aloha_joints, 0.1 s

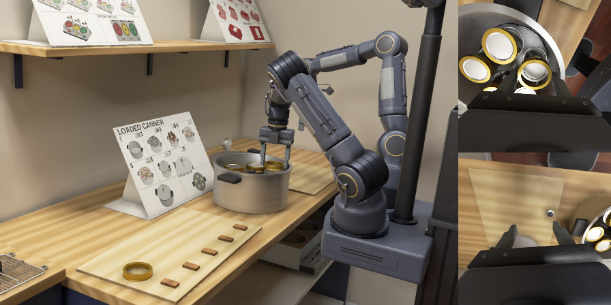R joints -15 14 -29 92 -14 72 -18, 431 -339 232, 0 0 -100, -17 99 0, 76. L joints -20 48 29 89 -38 68 165, 421 -64 144, 0 0 -100, -98 -18 0, 70. Torso joints 538. Base. Camera -241 1505 613, 46 -85 -25, -87 -49 7
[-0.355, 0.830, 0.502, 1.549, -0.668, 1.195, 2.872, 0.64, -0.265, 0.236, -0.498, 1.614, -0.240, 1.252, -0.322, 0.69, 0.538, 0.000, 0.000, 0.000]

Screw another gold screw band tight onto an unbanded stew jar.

[-0.353, 0.849, 0.484, 1.574, -0.683, 1.150, 2.884, 0.53, -0.265, 0.236, -0.498, 1.614, -0.240, 1.252, -0.322, 0.69, 0.538, 0.000, 0.000, 0.000]
